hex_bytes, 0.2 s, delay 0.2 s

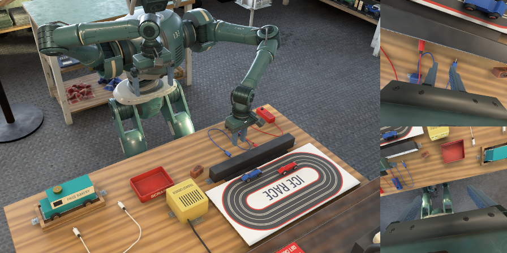R -115 680 1041, 0 100 0, -85 0 -52, 110. L 187 955 1092, 1 100 0, -83 1 -56, 28. Base. Camera 1842, 0 63 78, 100 0 0

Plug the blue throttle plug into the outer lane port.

8008008008008008000007D58758647F07FB7F7BDB800800800
